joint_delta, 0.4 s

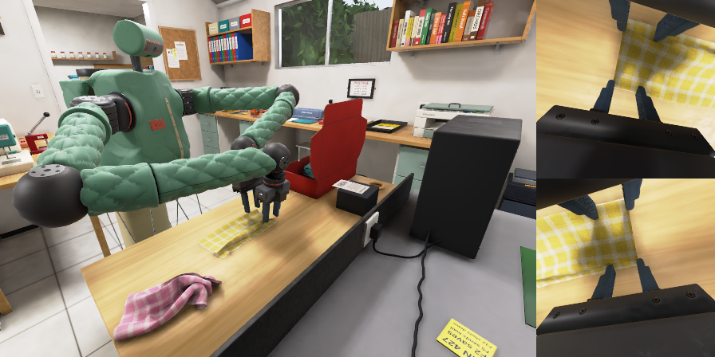R joints 79 47 -86 106 -92 89 81, 734 -190 37, -11 5 -99, 37 93 0, 38. L joints 94 14 -105 107 82 -74 73, 649 -156 35, 11 -4 -99, -37 -93 0, 38. Torso joints 575. Base. Camera 1003 -838 468, -36 85 -39, 92 38 -2

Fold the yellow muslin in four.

R500501489501498489500500 L494498496497494504501500 B500500500
